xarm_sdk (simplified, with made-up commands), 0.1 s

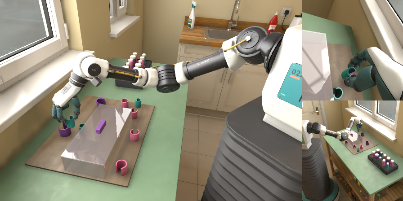R 539 -529 117, -1 0 -100, 100 7 -1, 24, tips 15 26 124, 24 64 126, 6 66 125, -10 41 57, -22 41 52. Base. Camera 669 130 616, -51 -66 -55, -81 59 5
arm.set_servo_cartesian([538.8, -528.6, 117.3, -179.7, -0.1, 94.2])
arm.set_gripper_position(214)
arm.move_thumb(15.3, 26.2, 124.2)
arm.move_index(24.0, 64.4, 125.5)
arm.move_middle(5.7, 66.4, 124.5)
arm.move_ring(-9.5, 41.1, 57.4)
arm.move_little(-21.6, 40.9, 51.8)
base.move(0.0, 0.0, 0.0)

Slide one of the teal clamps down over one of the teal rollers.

arm.set_servo_cartesian([533.1, -540.0, 129.9, -179.6, -0.1, 84.6])
arm.set_gripper_position(80)
arm.move_thumb(16.2, 38.4, 121.1)
arm.move_index(23.0, 58.7, 124.2)
arm.move_middle(5.6, 62.7, 123.5)
arm.move_ring(-10.5, 41.8, 56.3)
arm.move_little(-21.4, 41.2, 51.3)
